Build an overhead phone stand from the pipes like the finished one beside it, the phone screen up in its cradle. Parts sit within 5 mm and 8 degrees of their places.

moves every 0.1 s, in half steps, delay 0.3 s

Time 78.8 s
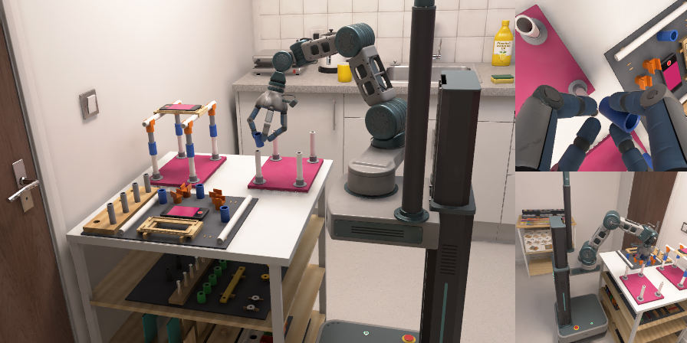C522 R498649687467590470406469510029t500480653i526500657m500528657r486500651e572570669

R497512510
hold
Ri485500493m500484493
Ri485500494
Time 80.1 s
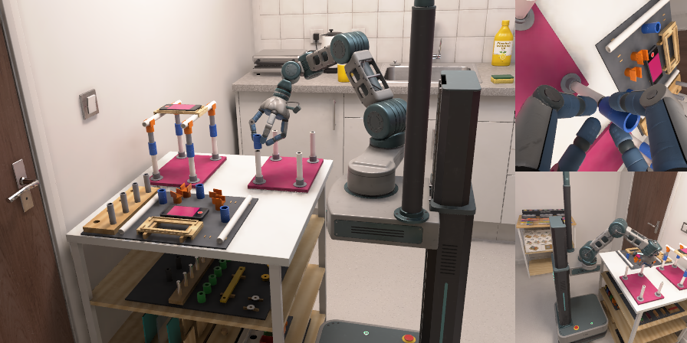C522 R496657692458581459410460514029t500480653i526500657m500528657r486500651e569577680

R500522500
R500510500
hold
R500500500
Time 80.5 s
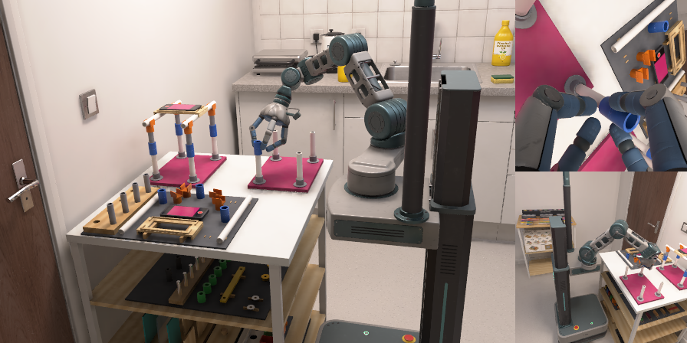C522 R496663692458581459410460514029t500480653i526500657m500528657r486500651e569579681

hold
R500502500
R500504500
R500506500
hold
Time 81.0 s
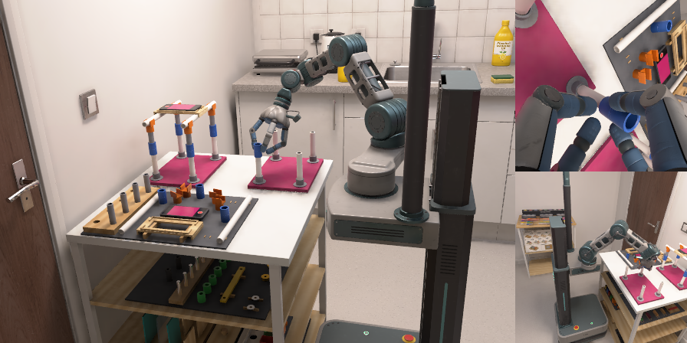C522 R496663692457581459410460514029t500480653i526500657m500528657r486500651e569579681

hold
Rt500499500
Rt500493502i494500497m500493497r492500503
Rt500482504i509500500m500508500r478500506
Rt500477504i518500501m500516500r470500506
Rt500482502i519500501m500517500
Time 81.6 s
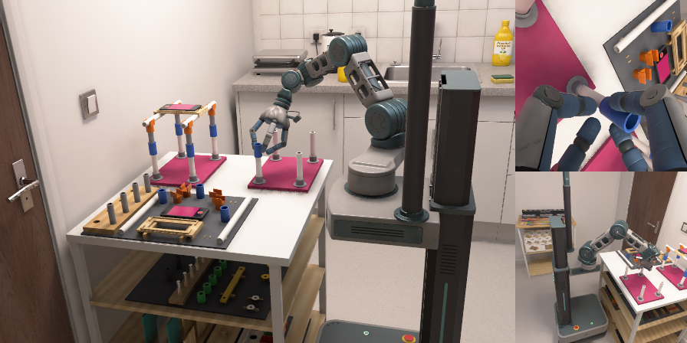C522 R496663692457581459410459514030t500479653i526500657m500528657r486500651e569579681

Ri513500500m500512500
Ri505500500m500505500
hold
hold
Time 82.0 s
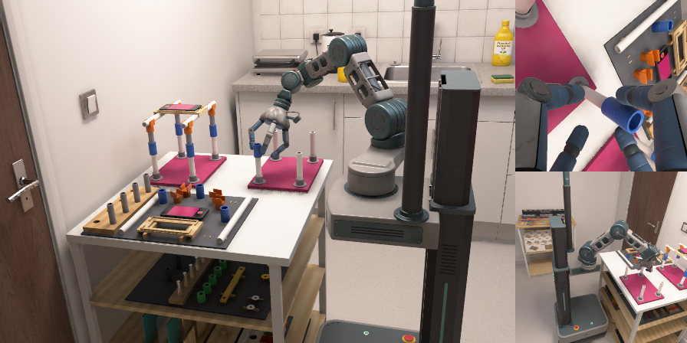C522 R496664692457581459410460514068t500456658i543500658m500543657r458500657e569579682

R500498500
hold
R500498500
R500496500
R500496500
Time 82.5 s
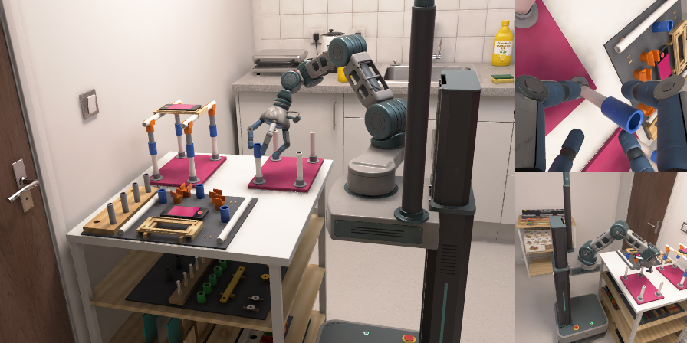C522 R496664692457581459410460514072t500455657i545500658m500546657r455500657e569579681

R500492500
R500476500
R499458496t500507500i493500500m500493500r507500500
R494436484503500495500t500512500i488500500m500488500r512500500
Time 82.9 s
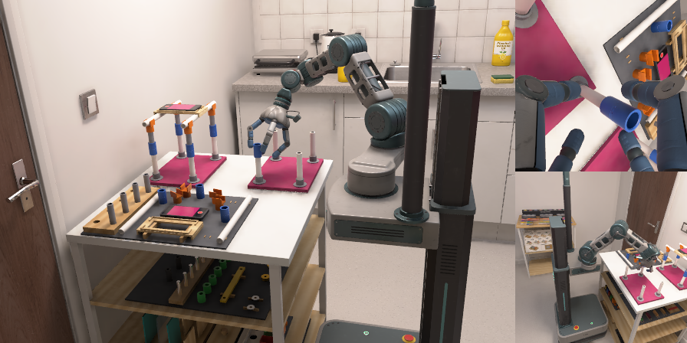C522 R496663692457581459410460514072t500455657i545500658m500546657r455500657e569579681

R484422467508500492500t500512500i488500500m500488500r512500500
R470424441511498488500t500503499i495500499m500496499r504500499
R461436420514498485500t500510497i484500495m500485495r516500495e489468437
R456456408515498483500t500504499i494500498m500494498r506500498e488476437
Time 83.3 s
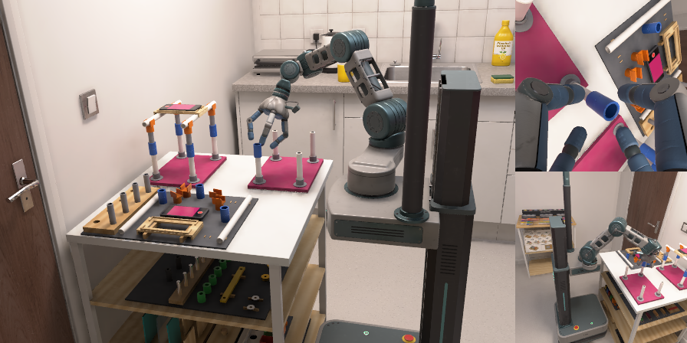C522 R495650689460583462409462513052t500465657i536500658m500536657r465500658e570573676

R453472401517500484500t500511497i484500495m500484495r516500495
R452498399517500482500t500496501i505500502m500505502r495500502
R452518399517498482500t500503499i495500499m500496499r505500499
R453536401517498484500t500495503i509500504m500508504r491500504
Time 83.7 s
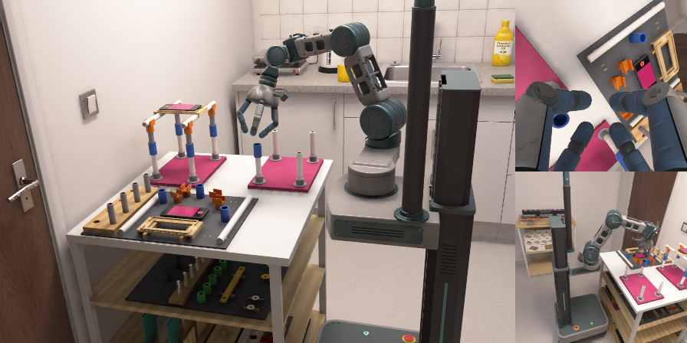C522 R487640671470591472405471509035t500472655i525500655m500526654r475500654e567567662

R456546406517500484500t500497502
R458556408514500485500
R457560410514498485500
R459562413516498486500e424526458
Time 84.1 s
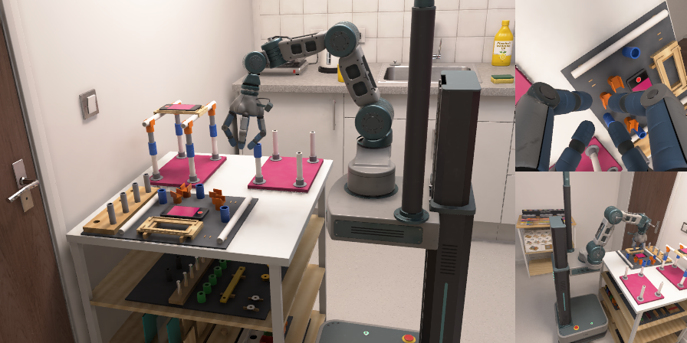C522 R477647650482597483402483505040t500470657i528500657m500529656r472500657e557566654

R458562415516500486500r499500500
R463564420514500487500
R466562431511500488500
R477550453508500494500
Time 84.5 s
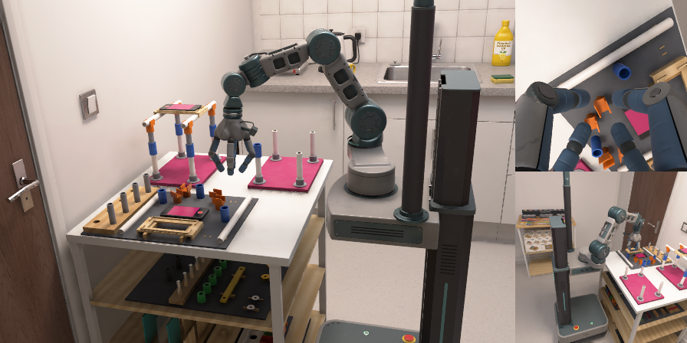C522 R469660631494600494400494503043t500469657i531500658m500531657r469500658e540571645

R488534474505500497500
R496516491
hold
hold
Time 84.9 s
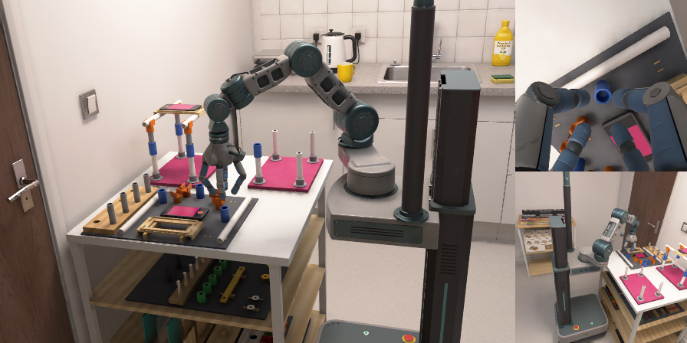C522 R464671620500600500400500503043t500469657i531500658m500531657r469500658e528576637

R502500501
R500504500
R499516502
R499530502
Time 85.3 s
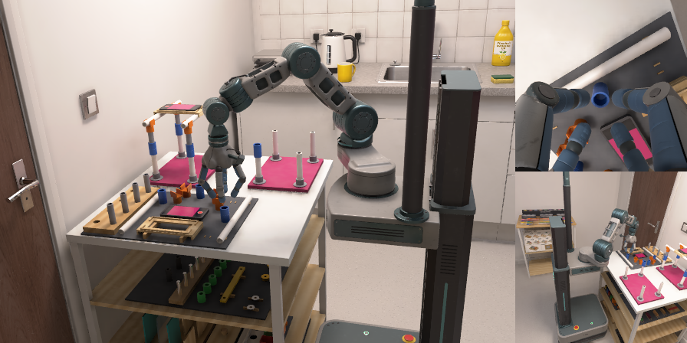C522 R464672620500600500400500503043t500469657i531500658m500531657r469500658e527577637

R501546502
R501552502t500507500i494500500m500493500r508500500
R499546502t500511500m500490500r511500500
R499532502t500505500i494500500m500495500r506500500
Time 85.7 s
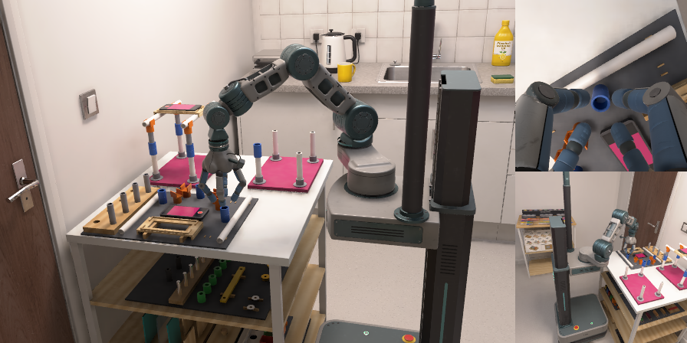C522 R464678620500600500400500503043t500469657i531500658m500531657r469500658e525578637

R500516500t500505500i494500500m500495500r506500500
Rt500501499i498500499m500498499r502500499
Rt500506497i492500496m500491496r509500496
Rt500509496i487500494m500486494r514500494
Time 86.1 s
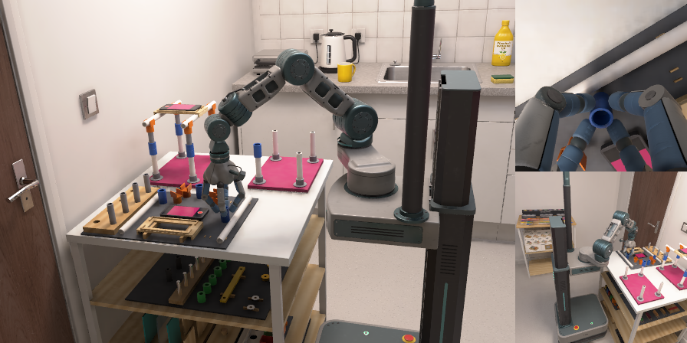C522 R464685621500600500400500503028t500477658i525500658m500524658r477500658e523581636

Ri488500495
Rt500510496i485500493m500484493r516500493
R500496500m500484492r516500492
R500480500i486500494m500485493r515500493
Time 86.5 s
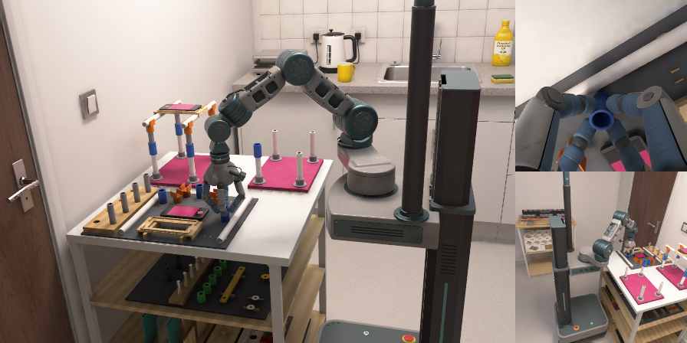C522 R464685621500600500400500503023t500479656i522500656m500521657r480500657e523581636

R505462505t500509496i487500494m500486493r514500493
R520450526i488500494r513500493
R536446551t500508497m500487494r513500494e557474527
R550448569i489500495r512500494
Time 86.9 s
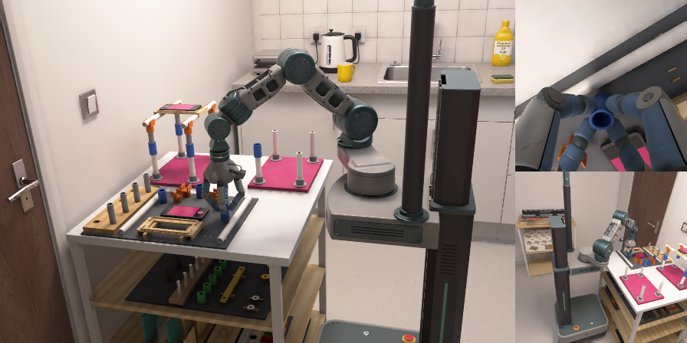C522 R464681621500600500400500503022t500480656i521500657m500521657r480500657e525579637

R556450577
R558454579m500488494
R559456584t500509496i488500494m500486493r513500493
R561460584i487500494m500485493r515500493
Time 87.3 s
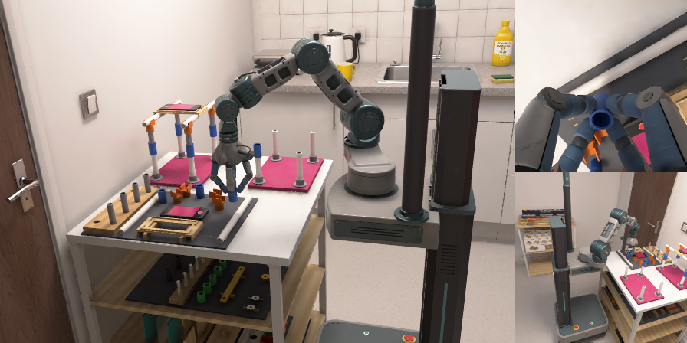C522 R474670634500600500400500503023t500479657i522500656m500521657r480500657e538573643

R563462585t500508496i489500495m500487494r513500494
R563466585t500509496i487500494m500486493r514500493
R562470586t500510495i486500493m500484492r516500492
R562474586i485500493
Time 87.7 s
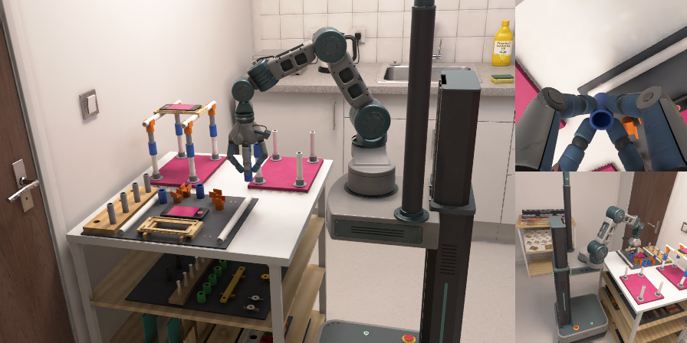C522 R487661652499600500400499503022t500480657i522500656m500521657r480500657e553567649

R562476586
R564478587t500510495m500483491
R564482587t500511495i484500492r517500491
R564484587m500482491e538506512
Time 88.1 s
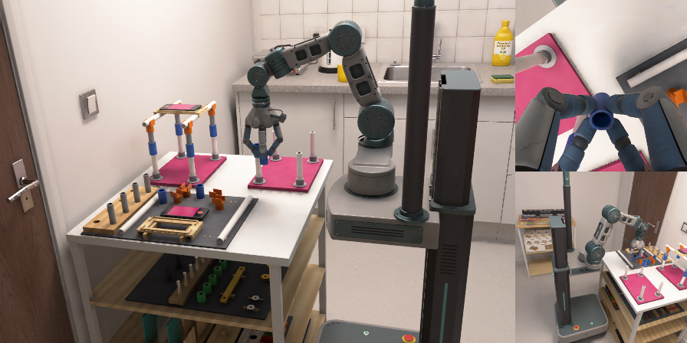C522 R500655671500600500400500503022t500480656i521500656m500521657r480500657e565564653

R564486589r518500491
R564486589
R562488588
R564488589
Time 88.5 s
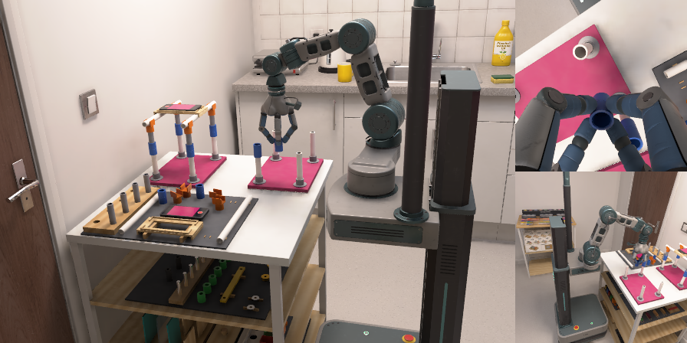C522 R514652690500600500400500503022t500480656i521500656m500521657r480500657e573565656

R566486588
R564486589
R562488586
R559488584
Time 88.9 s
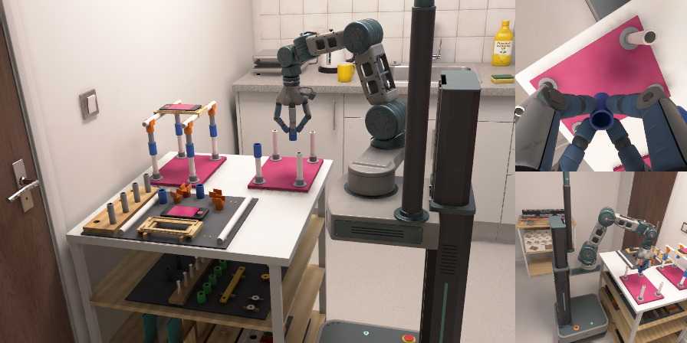C522 R527649709500600500400500503022t500480656i521500656m500521657r480500657e577565661

R555488574
R541492556
R526496536
R510496517t500510496i485500493m500484492r516500492
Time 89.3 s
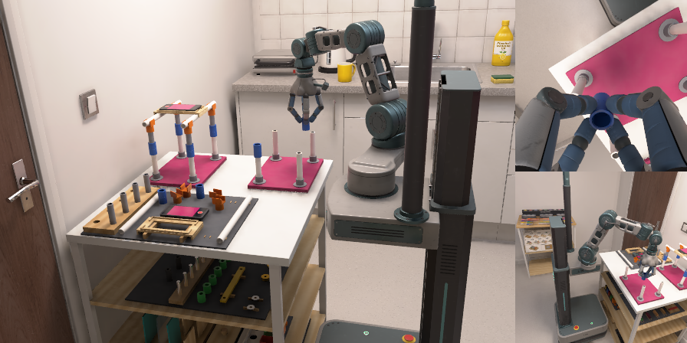C522 R540646727500600500400500503022t500480656i521500656m500521657r480500657e579567668

Rt500507497i489500495m500488494r512500494
hold
hold
R502514499i490500495
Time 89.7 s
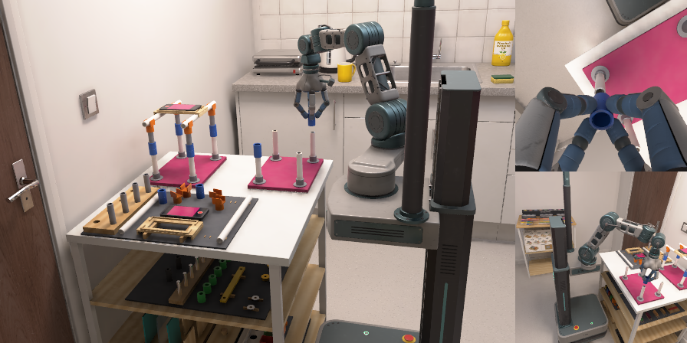C522 R543645732500600500400500503022t500480657i521500656m500521657r480500657e579568671

R506526500502500501500e508508502
R506528500
R504524499
R500526500
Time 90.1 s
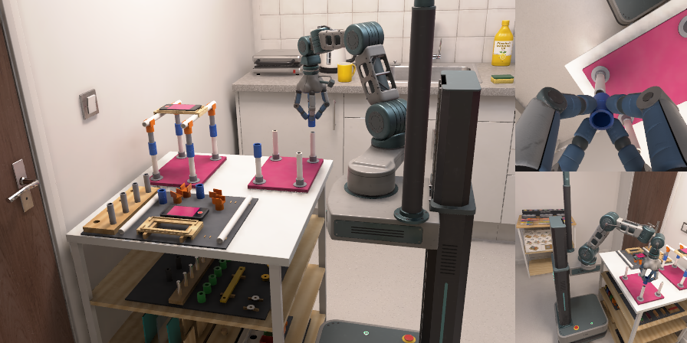C522 R543648732500600501400500503022t500479657i522500656m500521657r480500657e580569671

R498526499
R501526498
R501526498
R500518500
